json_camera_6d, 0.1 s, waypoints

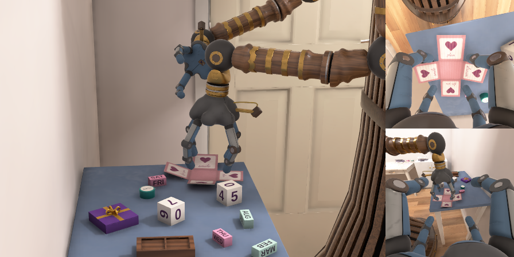R 23 -154 1878, -4 50 -86, -70 60 39, 140, tips 0 -80 179, 80 0 179, 0 80 179, -80 0 179. L 46 80 1686, -9 94 32, 65 30 -70, 111, tips 0 65 179, 65 0 179, 0 -65 179, -66 0 179. Base. Camera 1472, 0 -95 -31
{"right": {"position": [0.023, -0.154, 1.878], "rotation": [-0.714, -0.619, -0.327, -0.699, 0.603, 0.385], "gripper": 0.140, "thumb": [0.000, -0.080, 0.179], "index": [0.080, 0.000, 0.179], "middle": [0.000, 0.080, 0.179], "ring": [-0.080, 0.000, 0.179]}, "left": {"position": [0.046, 0.080, 1.686], "rotation": [0.758, -0.146, 0.635, 0.646, 0.300, -0.702], "gripper": 0.111, "thumb": [0.000, 0.065, 0.179], "index": [0.065, 0.000, 0.179], "middle": [0.000, -0.065, 0.179], "ring": [-0.066, 0.000, 0.179]}, "base": [0.000, 0.000, 0.000]}

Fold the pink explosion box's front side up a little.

{"right": {"position": [0.023, -0.154, 1.878], "rotation": [-0.717, -0.615, -0.329, -0.696, 0.603, 0.390], "gripper": 0.140, "thumb": [0.000, -0.080, 0.179], "index": [0.080, 0.000, 0.179], "middle": [0.000, 0.080, 0.179], "ring": [-0.080, 0.000, 0.179]}, "left": {"position": [0.046, 0.090, 1.689], "rotation": [0.759, -0.148, 0.635, 0.646, 0.301, -0.702], "gripper": 0.111, "thumb": [0.000, 0.065, 0.179], "index": [0.066, 0.000, 0.179], "middle": [0.000, -0.065, 0.179], "ring": [-0.066, 0.000, 0.179]}, "base": [0.001, 0.000, 0.000]}
